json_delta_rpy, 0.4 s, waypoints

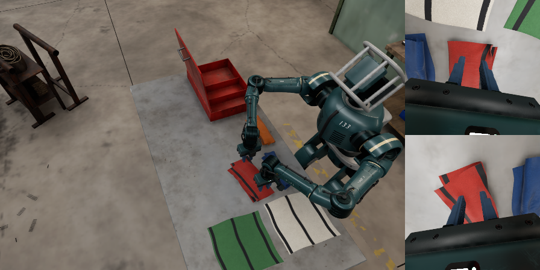R 481 -95 76, 0 0 -100, -100 1 0, 30. L 479 85 77, 0 0 -100, 100 -2 0, 30. Base. Camera 951 616 1319, -19 -59 -78, -94 34 -3

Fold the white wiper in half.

{"right": {"position": {"x": 0.0, "y": -0.3, "z": 0.1}, "rotation": {"roll": 0.0, "pitch": 0.2, "yaw": 0.5}}, "left": {"position": {"x": 0.6, "y": -0.7, "z": 0.4}}, "base": {"forward": 0.0, "left": 15.4, "turn_left": 0.0}}
